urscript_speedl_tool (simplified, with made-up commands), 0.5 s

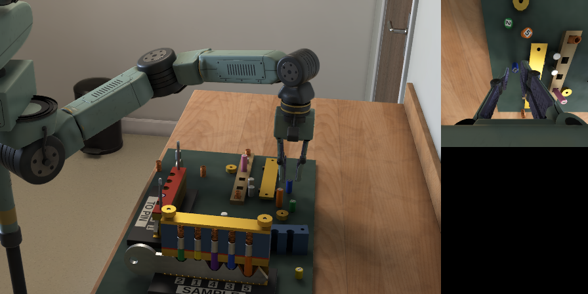R 168 678 1263, 0 100 0, -99 0 15, 23. Base. Camera 744, 1 44 90, 100 -2 0

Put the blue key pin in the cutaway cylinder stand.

speedl(in_tool([0.000, 0.001, 0.022, 0.00, 0.00, 0.00]), a=5)
rq_move(207)
set_base([0.000, 0.000, 0.000])
